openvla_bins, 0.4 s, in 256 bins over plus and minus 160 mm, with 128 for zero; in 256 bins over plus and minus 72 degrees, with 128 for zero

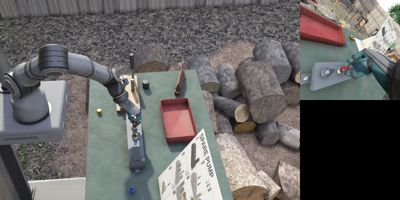R -65 90 1525, 0 72 69, 77 44 -46, 7, tips 13 27 104, 20 46 105, 5 47 105. Base. Camera 1194, -1 -73 -68

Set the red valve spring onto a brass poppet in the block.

127 127 130 128 128 128 0 128 128 128 128 128 128 128 128 128 128 128 128
